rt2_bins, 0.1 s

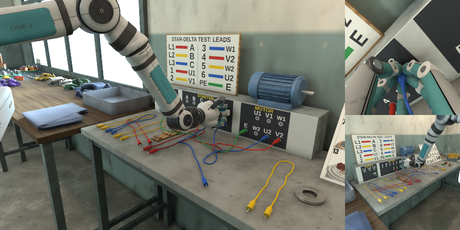R 884 129 101, 94 32 -11, -15 10 -98, 10, tips 0 -14 144, 11 -3 147, 7 10 144, -8 11 145, -13 -3 146. Camera 290 -667 403, 40 86 -31, 91 -42 -1

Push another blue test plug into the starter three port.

0 127 127 128 127 129 128 239 128 128 128 129 128 128 128 129 128 127 128 128 126 128 129
